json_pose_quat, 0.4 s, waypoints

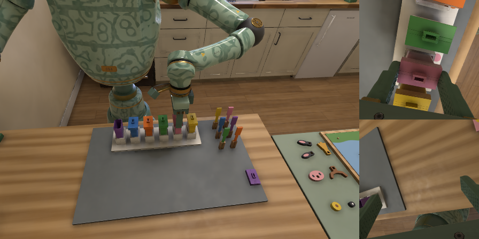R 427 -278 246, 30 37 -88, 0 -92 -39, 110. L 350 271 115, 0 -2 -100, -99 -12 0, 53. Base. Camera 850 251 626, -69 4 -72, 1 100 4
{"right": {"position": [0.427, -0.278, 0.246], "rotation": [0.197, -0.969, 0.031, -0.147], "gripper": 0.110}, "left": {"position": [0.350, 0.271, 0.115], "rotation": [0.006, 0.747, -0.665, 0.005], "gripper": 0.053}, "base": [0.000, 0.000, 0.000]}

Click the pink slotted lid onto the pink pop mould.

{"left": {"position": [0.349, 0.271, 0.105], "gripper": 0.043}}
